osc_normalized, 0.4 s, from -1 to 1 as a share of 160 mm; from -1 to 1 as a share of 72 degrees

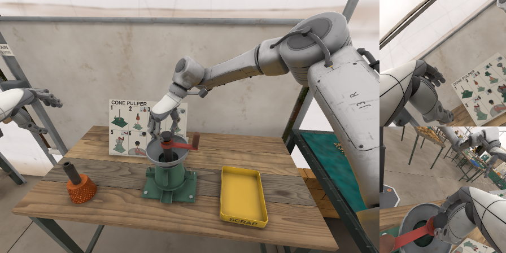R 630 -4 1155, 1 0 -100, -45 89 0, 33, tips 15 27 134, 25 75 135, 6 77 136, -11 72 131. L 631 336 1263, 54 -14 -83, -80 21 -56, 69, tips 12 -8 134, 25 -94 136, 6 -94 135, -11 -95 131. Base. Head -9 36. Camera 143 -12 1537, 80 -12 -58, -15 -99 0

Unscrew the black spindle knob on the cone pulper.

[0.006, 0.005, 0.005, 0.002, 0.002, 0.646, 0.66, -0.009, -0.020, 0.017, -0.004, 0.006, 0.004, -0.004, -0.007, -0.002, 0.000, -0.012, 0.000, 0.001, 0.002, -0.001, 0.000, 0.000, 0.000, -0.33, 0.000, 0.000, 0.000, 0.000, 0.000, 0.000, 0.000, 0.000, 0.000, 0.000, 0.000, 0.000, 0.000, 0.000, 0.000, 0.000, 0.000]
